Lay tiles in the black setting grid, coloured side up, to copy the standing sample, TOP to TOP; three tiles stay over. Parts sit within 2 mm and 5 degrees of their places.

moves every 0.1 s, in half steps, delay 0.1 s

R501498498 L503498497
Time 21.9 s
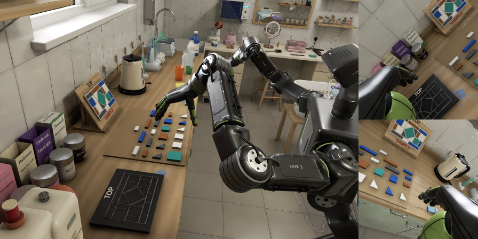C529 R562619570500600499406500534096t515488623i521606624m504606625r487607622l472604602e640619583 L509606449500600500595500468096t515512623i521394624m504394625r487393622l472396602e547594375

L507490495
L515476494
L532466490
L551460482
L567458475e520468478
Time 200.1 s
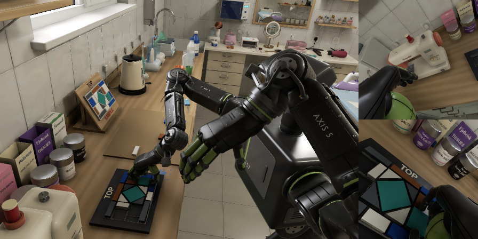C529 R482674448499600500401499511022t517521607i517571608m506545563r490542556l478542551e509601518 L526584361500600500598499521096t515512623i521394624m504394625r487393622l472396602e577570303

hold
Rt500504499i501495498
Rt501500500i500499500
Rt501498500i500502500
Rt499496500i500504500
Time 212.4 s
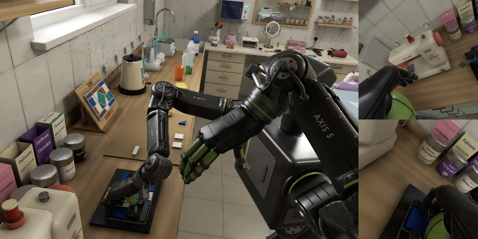C529 R466675411493600496401493512022t517521607i517571608m506545563r490543556l478542551e495602483 L526584361500600500598499521096t515512623i521394624m504394625r487393622l472396602e577570303

Rt498496500i499504500
Rt499497500m500500501r500500501l500500501
Rt500499500m500499505r500500502l501498503
Rm500500506r501497504l500499502
Rm500499505
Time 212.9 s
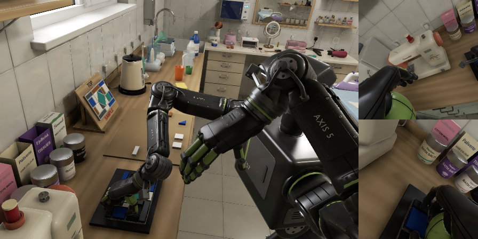C529 R466674411493600496401493512027t516518607i516575608m506544566r490542558l478541553e495602483 L526584361500600500598499521096t515512623i521394624m504394625r487393622l472396602e577570303

R502494501m500499503r500498503l500500502
R502486501
R500484503i500500499m500500502r500500502
Rm500500503r500500502l500500502
Rm500500503r500500502
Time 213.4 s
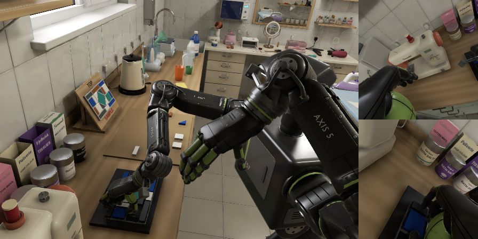C529 R466672411493600496401493512026t517518607i516575608m506544571r490540562l478540555e496601483 L526584361500600500598499521096t515512623i521394624m504394625r487393622l472396602e577570303

Rr500500502
Rm500500501r500500502l501500502
Rr500500502
hold
R503498500l500499501
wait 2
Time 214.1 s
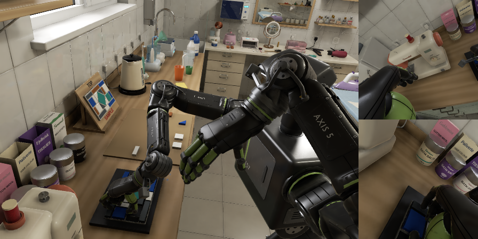C529 R466672411493600496401493512026t517518607i516575607m506543574r490540566l478540559e496601483 L526584361500600500598499521096t515512623i521394624m504394625r487393622l472396602e577570303

hold
R503488503t501510499i501495500
R504478508
R508474532t500507499i500495500e508478535
R512476561t499498500i500495500e515476558
R518480589501500498500t500499500e522486587
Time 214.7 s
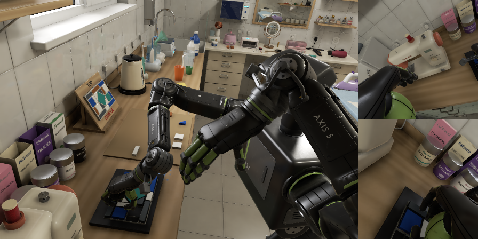C529 R467669413493600496401493512015t517527606i517570607m506543574r490540566l478539559e496599486 L526584361500600501598499521096t515512623i521394624m504394625r487393622l472396602e577570303

R524488607i500497500e532492603
R523492617500500497500t500503500e546494612
R524494620t500501500i500498500
R526494620501500498500t500504499i501495499m500500498r500501498l501500499
R526496620t500501500i500499500m500500501r500501500l501500500
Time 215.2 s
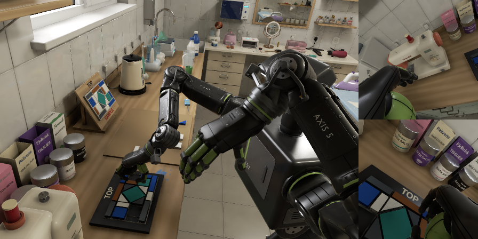C529 R473666442494600496401495512013t517527606i517566608m506543574r490540566l478539559e508597515 L526584361500600501598499521096t515512623i521394624m504394625r487393622l472396602e577570303

R524496620501500498500i500501500m500500501r500500501e601524610
R525498621e616532602
R525498618501500498500
R525498618
R524498620
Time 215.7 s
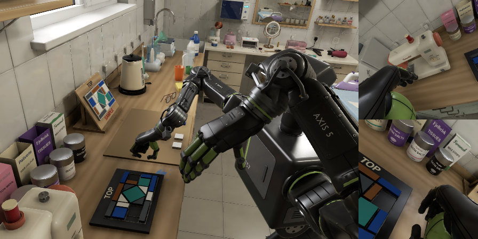C529 R480666476496600497401496512011t517528606i518565607m506543574r490540566l479539559e537606545 L526584361500600500598499521096t515512623i521394624m504394625r487393622l472396602e577570303

R522498621503500500500
R522500621e634572516
R522502619e617566499
R522502619503502500500e598550490
R522502621504502498500e584538486
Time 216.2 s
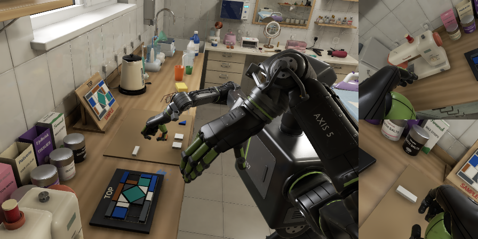C529 R487666509498600497401498512011t517528606i518565607m506543574r490540566l479539559e575625553 L527584362500600500598499521096t515512623i521394624m504394625r487393622l472396602e577570303

R522502621e569528484
R521504620e554520485
R524506620504500498500e541514487
R524504620504500498500e529510490
R524506620503500497500e515504494
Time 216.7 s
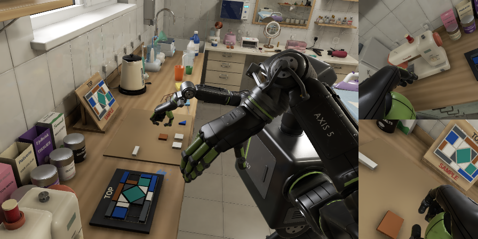C529 R495668543499600498401500513011t517528606i518565607m506543574r490540566l479539559e593633549 L527584362500600500598500521096t515512623i521394624m504394625r487393622l472396602e577570303

R522508619e504502498
R520510614504500498500e496498502
R519512606e489498504
R516510591e483500505
R513512573503502500500e483500505
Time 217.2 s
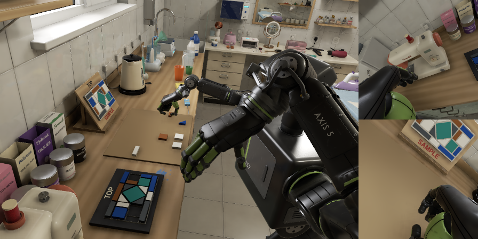C529 R501671575501600499401502512011t517528606i518565607m506543574r490540566l479539559e594633548 L527584362500600500598500521096t515512623i521394624m504394625r487393622l472396602e577570303

R508514550e486498504
R506514531e490500502
R503506513501500498500e494502501
hold
hold
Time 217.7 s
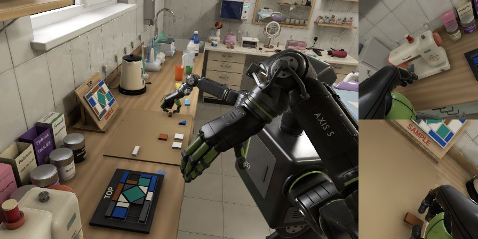C529 R504675588502600499401502513011t517528606i518565607m506543574r490540566l479539559e591633549 L527584362500600500598500521096t515512623i521394624m504394625r487393622l472396602e577570303

hold
hold
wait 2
R498498496
hold
hold
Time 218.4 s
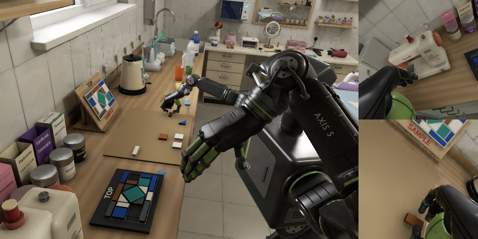C529 R504675588502600499401502513011t517528606i518565607m506543574r490540566l479539559e591633549 L527584362500600500598500521096t515512623i521394624m504394625r487393622l472396602e577570303

hold
R500510497
R500520497
R498514499
hold
hold
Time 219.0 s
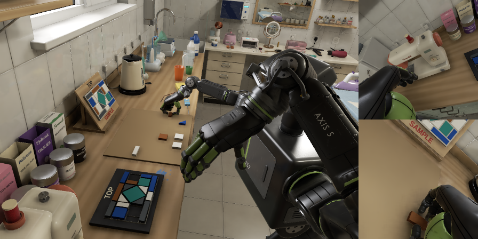C529 R504678587502600499401502513011t517528606i518565607m506543574r490540566l479539559e591634549 L527584362500600500598500521096t515512623i521394624m504394625r487393622l472396602e577570303

hold
Rt500505500i500495500
hold
hold
Ri500495500
Rt500499499i500498499
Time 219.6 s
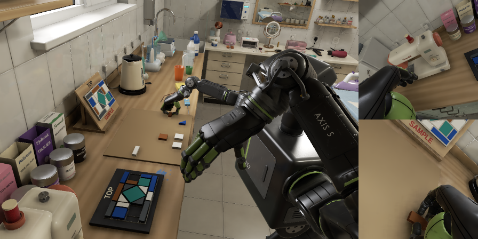C529 R504678587502600499401502513005t517532607i518561608m506543574r490540566l479539559e591634549 L527584362500600500598500521096t515512623i521394624m504394625r487393622l472396602e577570303

Rt501501498i501496498m500500498r500501498l500500499
Rt501502498m500500497r500500497l500500498
Rt501505498i501496498m500500497r500500497l500500497
Rt500505498i500495498m500500497r500500497
Rt500506498i501494498m500500497r500500497l500500498
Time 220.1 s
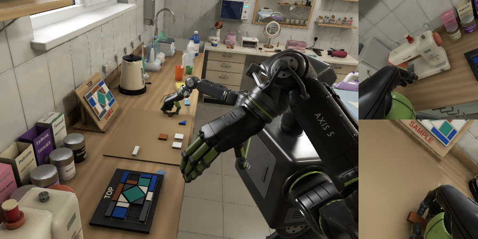C529 R504678587502600499401502513005t518532606i518560608m506543571r490540563l479540557e591634549 L527584362500600500598500521096t515512623i521394624m504394625r487393622l472396602e577570303

Ri501493497m500500497r500500497l500500498
R499494494t501507497i502492497m500500497l500501498
R499482489503498500500t501508496i502491496m500500497r500501498l501501498
R497472472503494500500
R495466447500488500500t501509495i501490495m500501497r500501498l500501498
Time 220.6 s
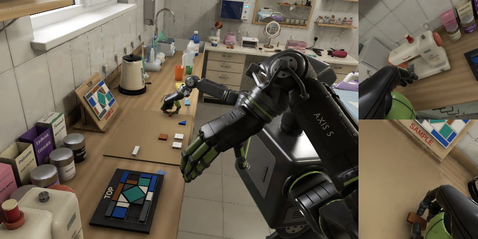C529 R504675586502600500401502512005t518532607i519560608m506543566r490540559l479541554e592634549 L527584362500600500598500521096t515512623i521394624m504394625r487393622l472396602e577570303

R489466422500480500500
R487470402500474500500e507502498
R486476388498472499500m500501499r499501498l500501499e505508497
R485480379498470499500e500500500
R483484375497470500500e493498502
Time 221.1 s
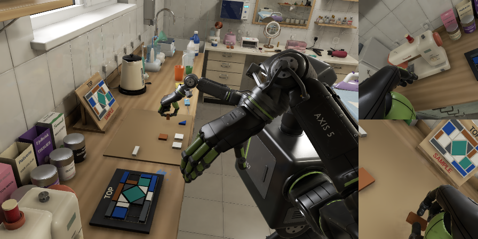C529 R500668561502600501401502490006t518532607i518560608m506545563r490542557l478542552e594633548 L527584362500600500598500521096t515512623i521394624m504394625r487393622l472396602e577570303

R484488374497470500500e483496505
R484490374498468499500e475492508
R484492374498468499500e466486511
R483492375499468502500e460484511
R483492375499468502500e449478512
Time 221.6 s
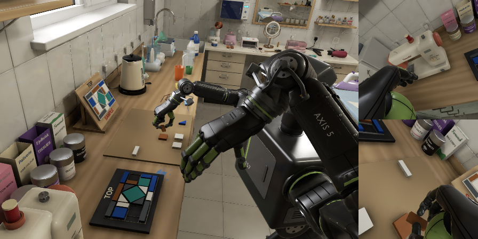C529 R495665527502600501408503461006t518532607i518560609m506545563r490542556l478542551e589631550 L527584362500600500598500521096t515512623i521394624m504394625r487393622l472396602e577570303

R484494374498470499500e437472514
R484496374498470499500e424466511
R484498376497468500500e414458505
R484498376497468500500e406454498
R486500375498470499500
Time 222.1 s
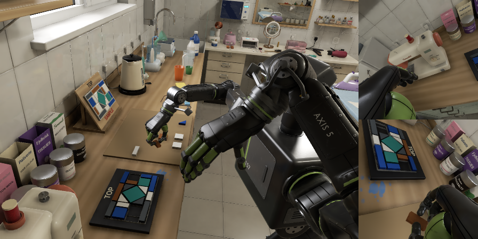C529 R490665493502600501424502436006t518532607i518560609m506545563r490542556l478542551e570622553 L527584362500600500598500521096t515512623i521394624m504394625r487393622l472396602e577570303

R484498376499470502500
R484502376499470502500
R484502376497470500500
R484502376498468499500
R484504376499468502500
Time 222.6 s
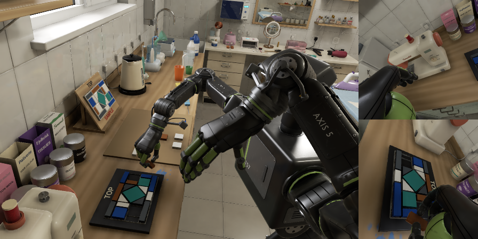C529 R485665459503600502446503416006t518532607i518560609m506545563r490542556l478542551e539607545 L526584362500600500598500521096t515512623i521394624m504394625r487393622l472396602e577570303

R482504377499470502500e394468409
R482506377497470500500t499509495r500501499e405472402
R482506380497470500500
R483508385499472502500
R485510398499476502500
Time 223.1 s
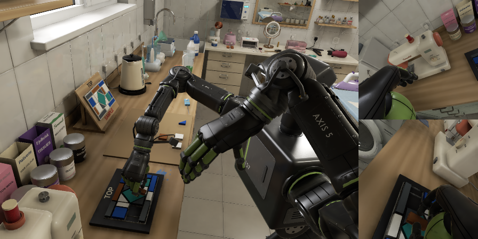C529 R480668426503600502473503404006t517532607i518560609m506545563r490543556l478542551e510599520 L526584361500600500598499521096t515512623i521394624m504394625r487393622l472396602e577570303

R487512415497480503500
R491512436497484503500e471514438
R494512459497490500500e481514456
R496510479497494500500e491510477
R498504493499498502500e496506492
